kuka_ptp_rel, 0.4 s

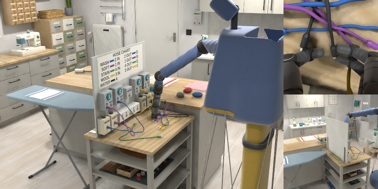R joints 78 48 -114 82 -48 -3 8, 809 -421 5, 11 8 -99, -44 90 2, 27, tips 0 -25 159, 15 23 160, -15 26 160. Torso joints 893. Base. Camera -516 1993 1134, 49 -81 -32, -86 -51 -2

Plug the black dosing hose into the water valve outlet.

PTP_REL {A1 -0.24, A2 -0.12, A3 0.01, A4 -0.23, A5 0.18, A6 0.00, A7 -0.09}
GRIP(25.9)
SET_middle({middle_x 0.0, middle_y -2.0, middle_z -0.1})
